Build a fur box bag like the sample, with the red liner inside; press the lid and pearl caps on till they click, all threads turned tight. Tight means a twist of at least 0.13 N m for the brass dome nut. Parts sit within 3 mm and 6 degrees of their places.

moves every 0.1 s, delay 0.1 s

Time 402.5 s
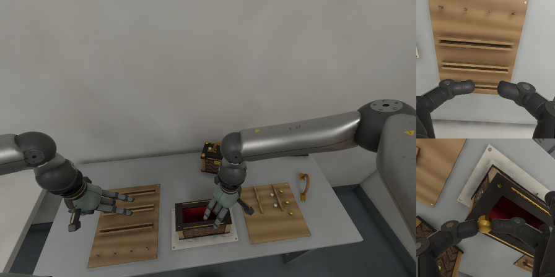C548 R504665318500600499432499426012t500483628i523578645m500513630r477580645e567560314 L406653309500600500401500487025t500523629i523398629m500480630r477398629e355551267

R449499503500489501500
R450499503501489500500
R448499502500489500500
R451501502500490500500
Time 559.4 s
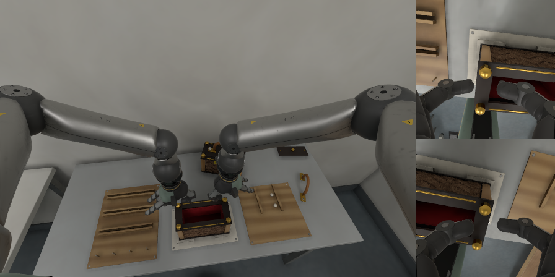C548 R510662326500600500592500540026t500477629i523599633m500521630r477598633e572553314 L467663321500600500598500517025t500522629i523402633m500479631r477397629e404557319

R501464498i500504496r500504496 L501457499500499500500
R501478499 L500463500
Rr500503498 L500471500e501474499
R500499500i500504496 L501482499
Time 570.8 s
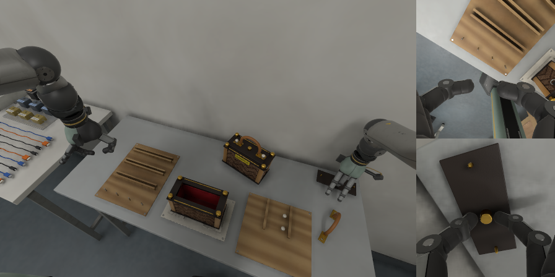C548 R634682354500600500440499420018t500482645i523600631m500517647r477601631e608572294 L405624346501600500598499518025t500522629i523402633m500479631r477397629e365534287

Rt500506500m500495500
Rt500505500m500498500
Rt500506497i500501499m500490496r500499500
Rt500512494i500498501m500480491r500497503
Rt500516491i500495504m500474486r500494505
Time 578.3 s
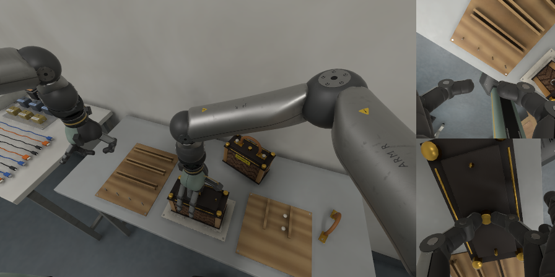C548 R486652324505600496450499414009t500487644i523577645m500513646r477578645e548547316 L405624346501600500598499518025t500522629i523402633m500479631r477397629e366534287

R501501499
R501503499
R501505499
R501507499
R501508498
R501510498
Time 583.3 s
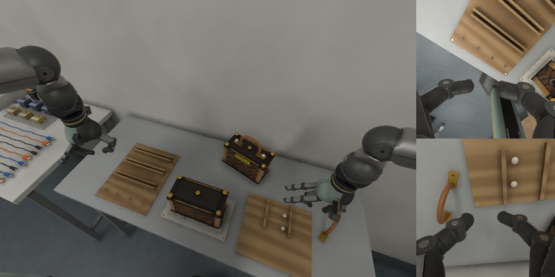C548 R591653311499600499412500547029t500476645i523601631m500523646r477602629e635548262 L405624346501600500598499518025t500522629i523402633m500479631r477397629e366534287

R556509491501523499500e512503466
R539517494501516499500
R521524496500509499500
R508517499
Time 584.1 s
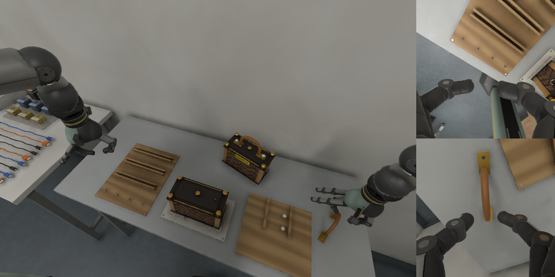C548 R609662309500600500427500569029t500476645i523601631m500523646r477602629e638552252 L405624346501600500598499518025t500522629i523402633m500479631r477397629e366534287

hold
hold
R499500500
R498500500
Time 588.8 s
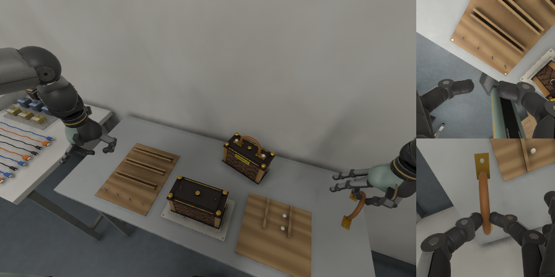C548 R605627310500600500418500557005t500488644i523578645m500511646r477583643e639542246 L405624346500600500598500518025t500522629i523402633m500479631r477397629e365534287

R485499500499482500500
R485499501500482500500
R485499501500482500500
R484499501500482500500
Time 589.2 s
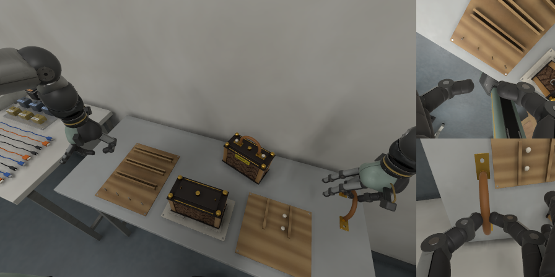C548 R600627310500600500407500536005t500488644i523578645m500511646r477581644e638541249 L405624346500600500598500518025t500522629i523402633m500479631r477397629e366534287

R484499501500483500500
R484500501500482500500
R485500501500482500500e495490513
R485499501500482500500e494486513
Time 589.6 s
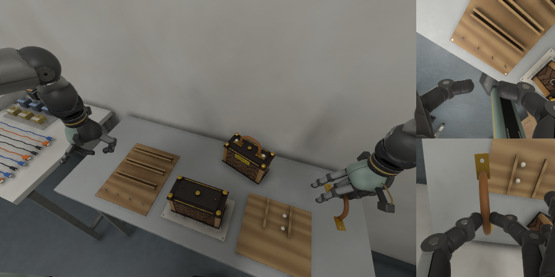C548 R593627311500600499400500509005t500488644i523578645m500511646r477581644e637539254 L405624346500600500598500518025t500522629i523402633m500479631r477397629e366534287

R485498501501482500500e493489513
R484499500501482500500
R485499500500482500500
R485500501500482500500
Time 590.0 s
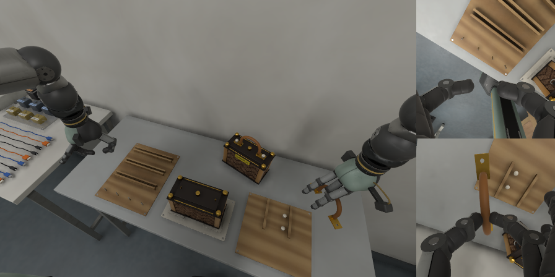C548 R586627312501600500402501482005t500488644i523578645m500511646r477581644e635535259 L405624346501600500598499518025t500522629i523402633m500479631r477397629e366534287

R485499501500482500500
R485499501500482500500
R485499501500482501500
R485499501500482500500
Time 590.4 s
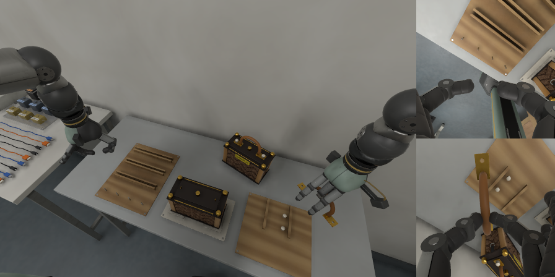C548 R579627312501600500411500455005t500488644i523578645m500511646r477581644e632533265 L405624346501600500598500518025t500522629i523402633m500479631r477397629e366534287

R485499500500483500500e491493514
R485499501500482500500e491492514
R485499501501482500500e491495513
R485499501501482500500e491496513
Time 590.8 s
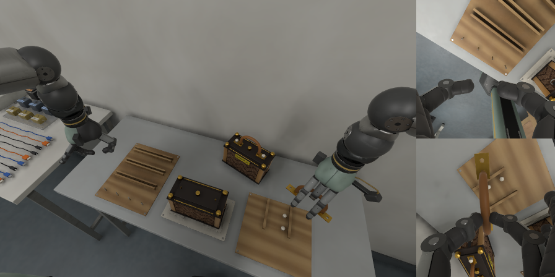C548 R573627313501600500426500433005t500488644i523578645m500511646r477581644e628531270 L405624346501600500598499518025t500522629i523402633m500479631r477397629e366534287

R485499501500482500500
R485499501500482500500
R485499501500482500500
R485499500500482500500
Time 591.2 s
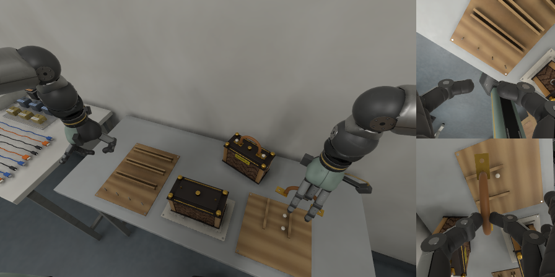C548 R565627314501600500450500413005t500488644i523578645m500511646r477581644e624529277 L405624346501600500598499518025t500522629i523402633m500479631r477397629e366534287

R486499500500483500500
R486499501500483501500
R485499501500482501500
R485500501500482500500e488493513
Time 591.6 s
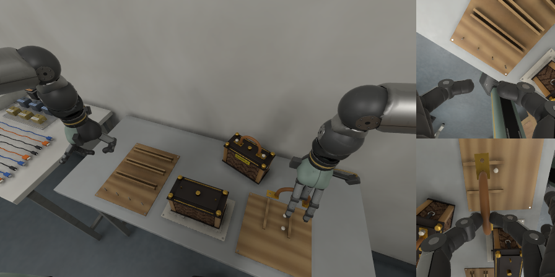C548 R560627315500600500472500404005t500488644i523578645m500511646r477581644e621528281 L405624346501600500598499518025t500522629i523402633m500479631r477397629e366534287

R485500501500482500500
R487499500501484500500
R492499499501490500500
R498499499500497500500
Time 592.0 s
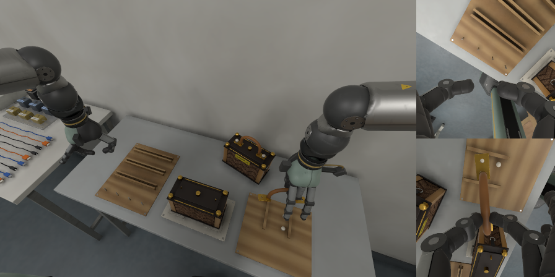C548 R554627315500600501496501400005t500488644i523578645m500511646r477581644e616526286 L405624346501600500598499518025t500522629i523402633m500479631r477397629e366534287

hold
hold
hold
hold
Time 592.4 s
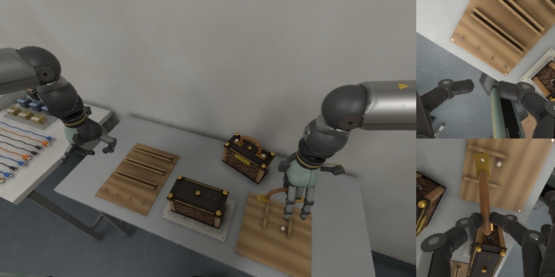C548 R553627315500600500497500400005t500488644i523578645m500511646r477581644e615526287 L405624346501600500598499518025t500522629i523402633m500479631r477397629e366534287

R501499498
R502499498
hold
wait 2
R494499499500492500500
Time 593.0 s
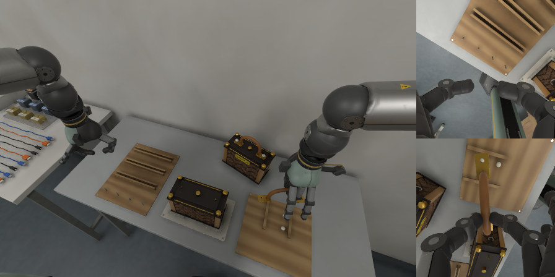C548 R554627315500600500497500400005t500488644i523578645m500511646r477581644e616526286 L405624346501600500598499518025t500522629i523402633m500479631r477397629e366534287

R487499500500485500500
R485500501500482500500
R485500501500482500500
R485499501501482500500
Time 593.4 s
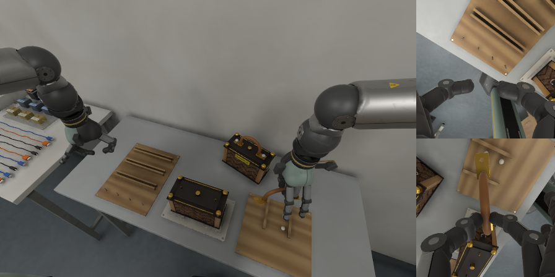C548 R549627316500600500515500401005t500488644i523578645m500511646r477581644e612525289 L405624346501600500598499518025t500522629i523402633m500479631r477397629e366534287

R485499501501482500500
R485499500500482500500e485495511
R486499500500482500500e485495510
R486499501500482500500e486496509
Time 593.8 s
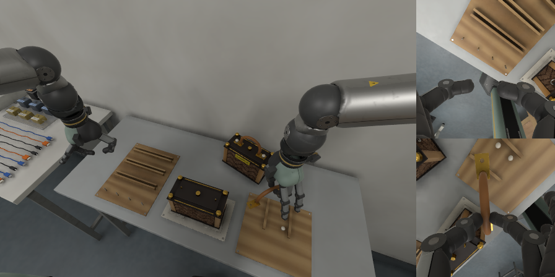C548 R542628316500600500545500411005t500488644i523578645m500511646r477581644e605523295 L405624346501600500598499518025t500522629i523402633m500479631r477397629e366534287

R486499501500482500500
R486499501500482500500
R485499501500482500500
R485499500500482501500
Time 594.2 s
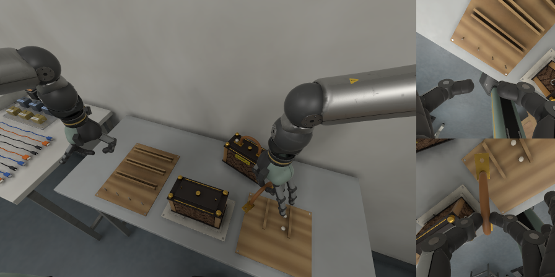C548 R536627317500600500565500424005t500488644i523578645m500511646r477581644e600522298 L405624346501600500598499518025t500522629i523402633m500479631r477397629e366534287

R486499500501482501500
R486499501501483500500
R486499501500483500500
R486499501500482500500
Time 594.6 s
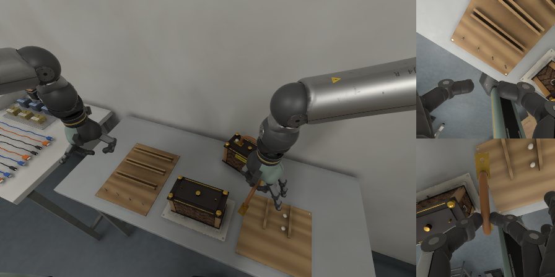C548 R529627318500600500583501444005t500488644i523578645m500511646r477581644e594522301 L405624346501600500598499518025t500522629i523402633m500479631r477397629e366534287

R486499501500482500500
R486499500500482500500e483495506
R486500500500482500500
R486499501501482500500
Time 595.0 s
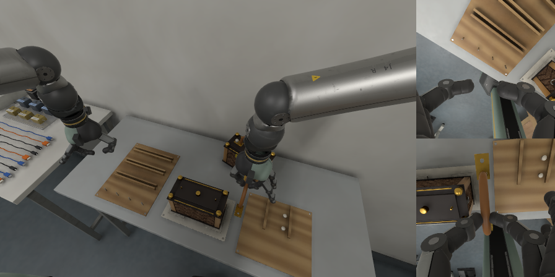C548 R522627319500600500596500472005t500488644i523578645m500511646r477581644e586520304 L405624346501600500598499518025t500522629i523402633m500479631r477397629e366534287

R486499501500482500500
R486499501500483500500
R486499501500482501500
R486499500500482501500
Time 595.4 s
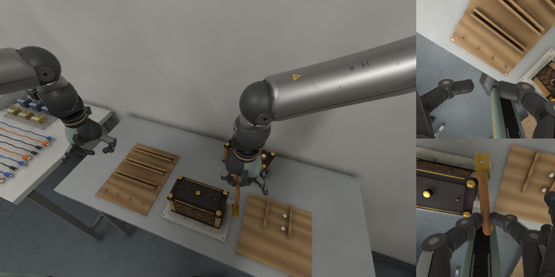C548 R516628320500600500600500496005t500488644i523578645m500511646r477581644e581519306 L405624346501600500598499518025t500522629i523402633m500479631r477397629e366534287

R486499500500482500500
R485499500501482500500
R485499501501482500500
R486499501500483500500
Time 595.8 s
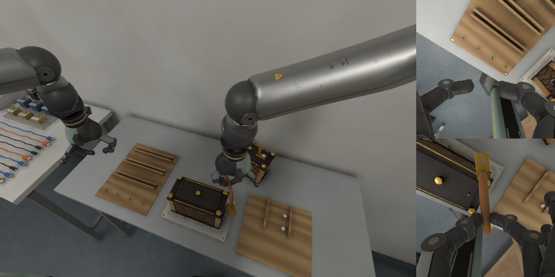C548 R508628320499600500596501527005t500488644i523578645m500511646r477581644e573518308 L405624346501600500598499518025t500522629i523402633m500479631r477397629e366534287

R487499501500483500500
R486499501500482500500e482495501
R486499500500482500500
R486499500500482500500
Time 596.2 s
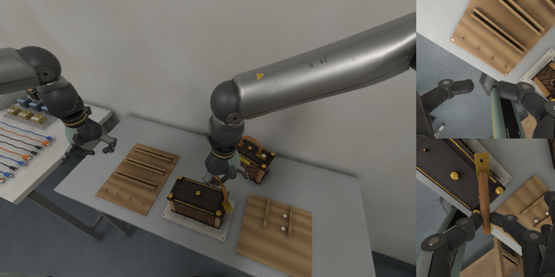C548 R503627321500600499587501549005t500488644i523578645m500511646r477581644e567517309 L405624346501600500598499518025t500522629i523402633m500479631r477397629e366534287

R486499500500482500500
R486499501501482500500
R486499501501482501500
R486499501500482501500
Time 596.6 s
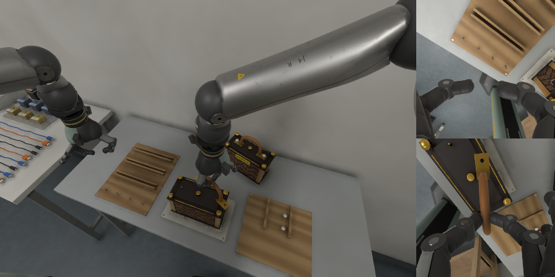C548 R496627322500600500570500571005t500488644i523578645m500511646r477581644e560516309 L405624346501600500598499518025t500522629i523402633m500479631r477397629e366534287

R486499501500483500500
R486499500500482500500
R486501500500483500500
R490509500500487500500
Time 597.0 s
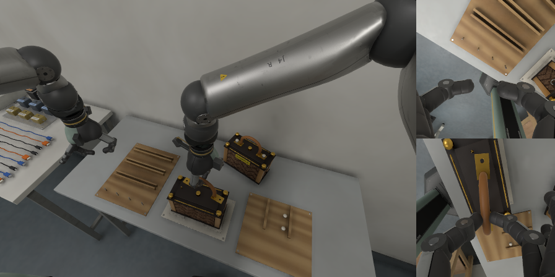C548 R489627323500600499548501588005t500488644i523578645m500511646r477581644e553515309 L405624346501600500598499518025t500522629i523402633m500479631r477397629e366534287

R494516500500491500500
R498512499501495500500
R500504499
hold
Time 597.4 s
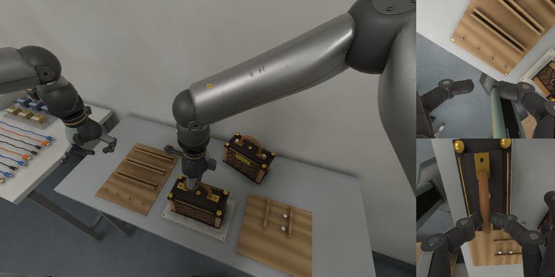C548 R486633323500600499535501594005t500488644i523578645m500511646r477581644e548517309 L405624346501600500598499518025t500522629i523402633m500479631r477397629e366534287

hold
hold
hold
R501500499
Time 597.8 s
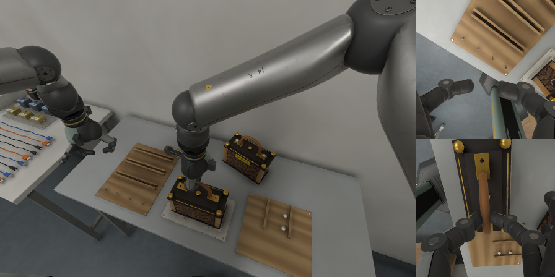C548 R486633323500600500535500594005t500488644i523578645m500511646r477581644e548518310 L405624346501600500598499518025t500522629i523402633m500479631r477397629e366534287

R501503499
R502505499501500500500
R501505499
R501504498
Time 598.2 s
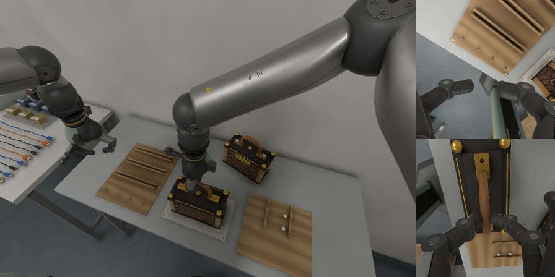C548 R486634323500600501535499594005t500488644i523578645m500511646r477581644e548518310 L405624346501600500598499518025t500522629i523402633m500479631r477397629e366534287

R501504498
R501505499
R501505499
R501503499
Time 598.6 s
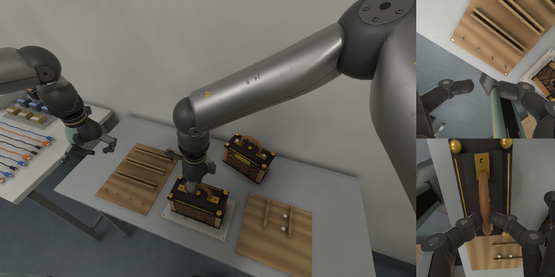C548 R486637323500600501535499594005t500488644i523578645m500511646r477581644e547520310 L405624346501600500598499518025t500522629i523402633m500479631r477397629e366534287

R501501499
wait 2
Rt500509496m500486494
Rt500501500m500498500
Rt500499500m500501500
hold
Rt500499499m500500499
Rt500499500m500500499
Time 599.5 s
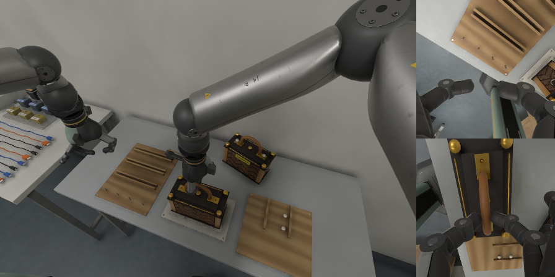C548 R486637323500600501535499594010t500486644i523578645m500513646r477581644e547521311 L405624346501600500598499518025t500522629i523402633m500479631r477397629e366534287

Rt500495500m500504500
Rt500490500i500512494m500509500r500510494
Rt500489500i500517491m500509500r500516490
Rt500493500i500518489m500506500r500516489
Ri500512491r500510492
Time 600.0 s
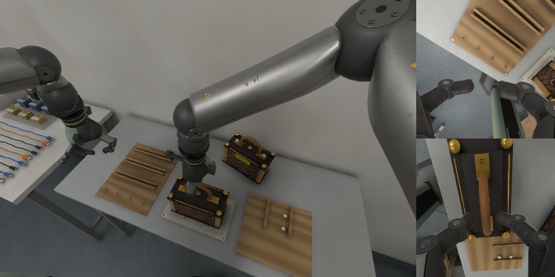C548 R486638323500600501535499594026t500477645i523591639m500521646r477593637e547521311 L405624346501600500598499518025t500522629i523402633m500479631r477397629e366534287

Ri500508493r500507494
Ri500506495r500505496
hold
Rr500501499
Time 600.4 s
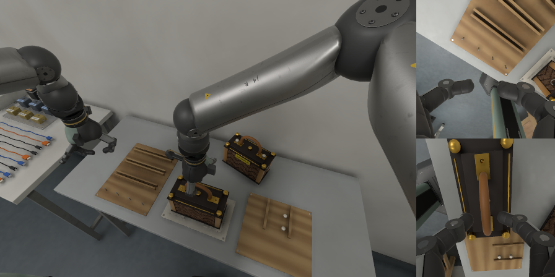C548 R486638323500600501535499594030t500475645i523602630m500523646r477602630e547521311 L405624346501600500598499518025t500522629i523402633m500479631r477397629e366534287

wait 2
R501487499r500501499
R501477499
R501482498
hold
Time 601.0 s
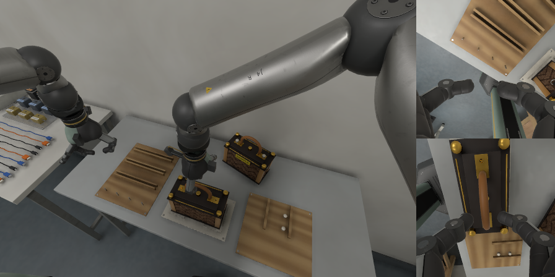C548 R486633324500600501535499594030t500475645i523602629m500523646r477602629e548517309 L405624346501600500598499518025t500522629i523402633m500479631r477397629e366534287

hold
R501500500
hold
hold
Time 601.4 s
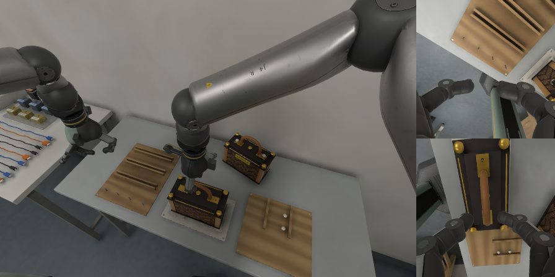C548 R486631323500600501535499594030t500475645i523602629m500523646r477602629e548517309 L405624346501600500598499518025t500522629i523402633m500479631r477397629e366534287

Rt500498501m500503501
Rt500485505m500515504
Rt500470505m500533504
Rt500458500m500540500
Rt500461496m500536496
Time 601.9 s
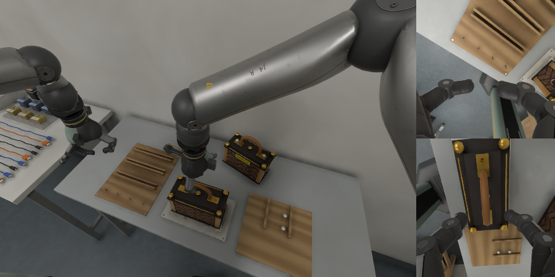C548 R486631323500600501535499594058t500463649i523602629m500538650r477602629e548517309 L405624346501600500598499518025t500522629i523402633m500479631r477397629e366534287

Rt500475495
Rt500486496
Rm500503499
Rt500497499
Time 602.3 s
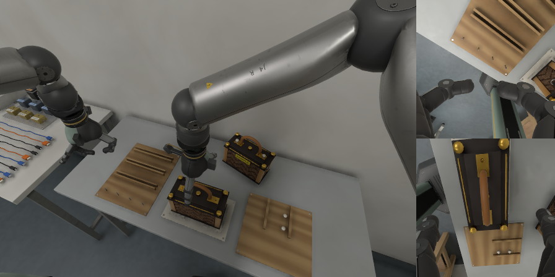C548 R486631323500600501535499594126t500427646i523602629m500573647r477602629e548517309 L405624346501600500598499518025t500522629i523402633m500479631r477397629e366534287

R507501497500506500500t500502500m500497500
R518504495500518500500t500507500m500493500
R530507492500530500500t500509500m500491500
R538509490500538501500t500510499m500490499
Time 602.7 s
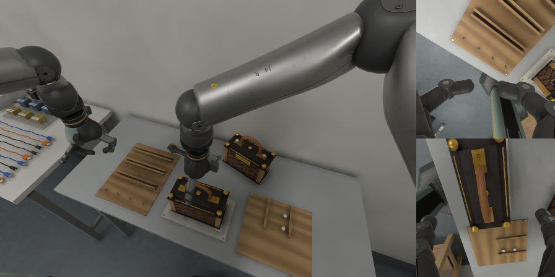C548 R489632323500600501546499589124t500428646i523602629m500570647r477602629e552518310 L405624346501600500598499518025t500522629i523402633m500479631r477397629e367534287

R542511489500542501500t500509499m500490499e538511502
R543511488500543500500t500508500m500490500
R542511488500544500500t500507500m500490500
R540511489500543500500t500506499m500489500
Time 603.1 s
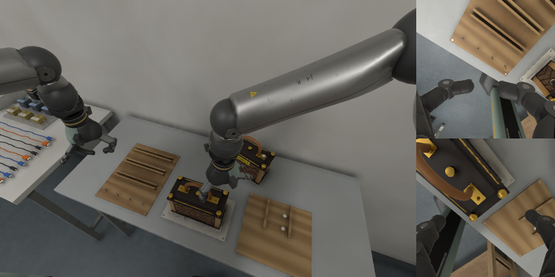C548 R506637319500600500589500546100t500439645i523602629m500557646r477602629e568523310 L405624346501600500598499518025t500522629i523402633m500479631r477397629e366534287

R541511489500543500500t500507500m500488498
R542511488500544500500t500507499m500488493
R543511488500544500500t500508500m500489489e539511487
R543511489500544500500t500509499m500490487e539509484
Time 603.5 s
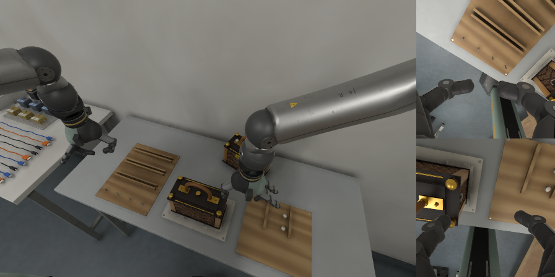C548 R524642314500600500598500482078t500446645i523602629m500542644r477602629e586529307 L405624346501600500598499518025t500522629i523402633m500479631r477397629e366534287

R541510489500543500500t500509496m500491491
R541511488500543500500t500509492m500490495
R541511489500543500500t500509489m500490498
R542511489500544500500t500509487m500494499e541521471
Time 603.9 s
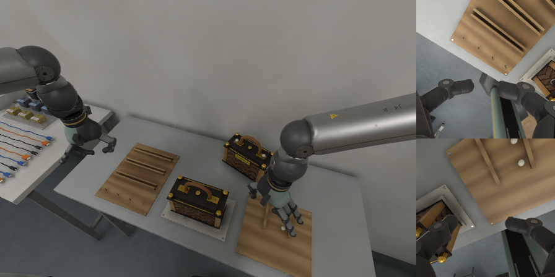C548 R544647309500600500560500420051t500459640i523602629m500527631r477602629e608535296 L405624346501600500598499518025t500522629i523402633m500479631r477397629e366534287

R541516489500543500500t500510491m500495500e538525470
R539524489500540500500t500509495m500496500
R531537491500531500500t500507499m500497500e523533478
R518551495500518500500t500506500e509540490
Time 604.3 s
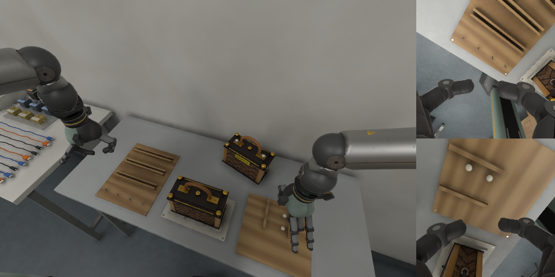C548 R561657305500600499502499400032t500471628i523602629m500521630r477602629e622548284 L405624346501600500598499518025t500522629i523402633m500479631r477397629e366534287

R507554498500508500500t500507501
R501546499t500504500i500499501m500497499r500499501
R499529499t500500501i500500499m500500501r500501500
R500512499t500502500m500501500
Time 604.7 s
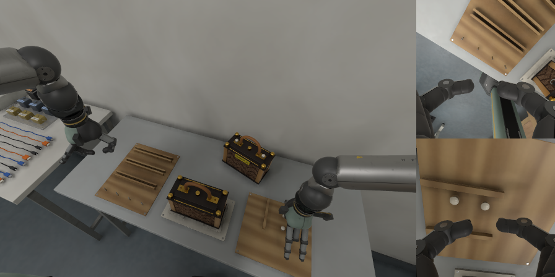C548 R564676304500600499490499400025t500476629i523602629m500519630r477602629e621559285 L405624346501600500598499518025t500522629i523402633m500479631r477397629e366534287

Rt500503498i500499500m500496498r500498501
Rt500502499i500501499m500501500r500499500
Rt500501500i500500501r500502498
Ri500501500r500502498
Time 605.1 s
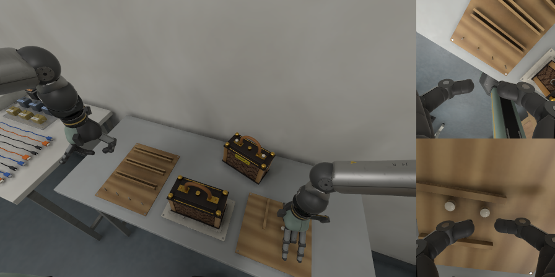C548 R564679305500600499490499400022t500478628i523601629m500518629r477599632e620561285 L405624346501600500598499518025t500522629i523402633m500479631r477397629e366534287

hold
R499499500r500503498
R499499500r500503498
Rr500504496
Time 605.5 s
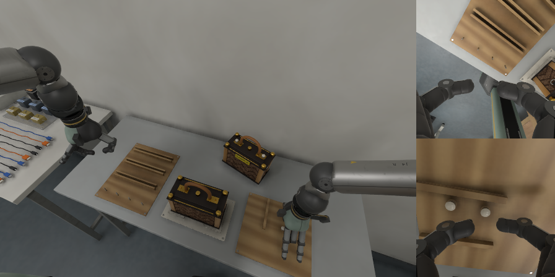C548 R564679305500600499491499400024t500478629i523602630m500520630r477600632e620561285 L405624346501600500598499518025t500522629i523402633m500479631r477397629e366534287

Ri500501499
Rr500503497
R501501499
R501507499
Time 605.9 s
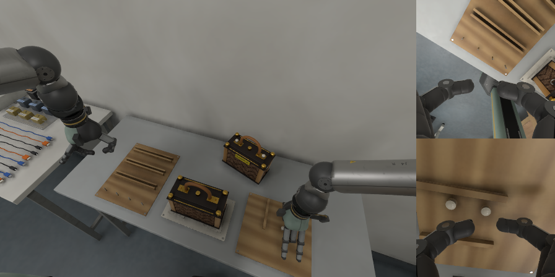C548 R564679305500600499491499400024t500478629i523602630m500520630r477599632e620561285 L405624346501600500598499518025t500522629i523402633m500479631r477397629e366534287

R500513499
R500515499r500504496
R501514499
R500508499e500509498
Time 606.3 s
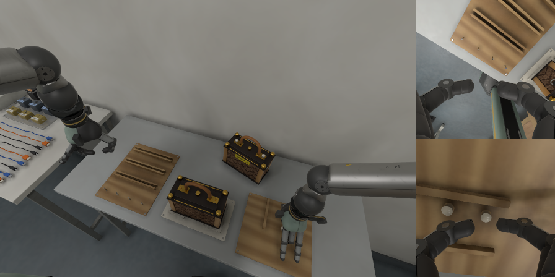C548 R564684305500600499490499400024t500478629i523601630m500520630r477600631e619564286 L405624346501600500598499518025t500522629i523402633m500479631r477397629e366534287

Re500506498
hold
hold
Rt500502500m500498500r500502498
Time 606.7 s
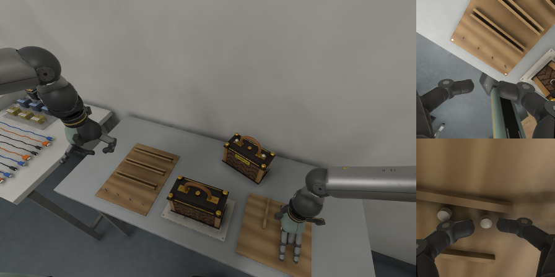C548 R563686305500600499491499400024t500478629i523601630m500520630r477600631e619566285 L405624346501600500598499518025t500522629i523402633m500479631r477397629e366534287

Rt500505500m500495500
hold
Rt500504500m500495500r500503497
Rt500503500m500495500
